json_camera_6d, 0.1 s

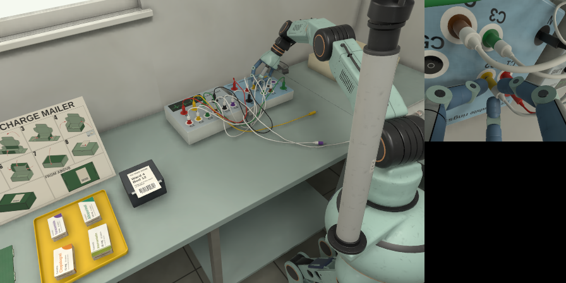R 201 -277 1366, -52 74 44, -82 -27 -51, 16, tips 0 -19 147, 14 4 146, -13 5 146. Base. Camera 785, -6 -75 -65
{"arm": {"position": [0.201, -0.277, 1.366], "rotation": [0.261, 0.620, -0.740, -0.815, -0.268, -0.513], "gripper": 0.016, "thumb": [0.000, -0.019, 0.147], "index": [0.014, 0.004, 0.146], "middle": [-0.013, 0.005, 0.146]}, "base": [0.000, 0.000, 0.000]}

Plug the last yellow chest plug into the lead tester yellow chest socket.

{"arm": {"position": [0.198, -0.281, 1.362], "rotation": [0.260, 0.615, -0.744, -0.902, -0.121, -0.415], "gripper": 0.016, "thumb": [0.000, -0.019, 0.147], "index": [0.014, 0.004, 0.145], "middle": [-0.013, 0.005, 0.145]}, "base": [0.000, 0.000, 0.000]}
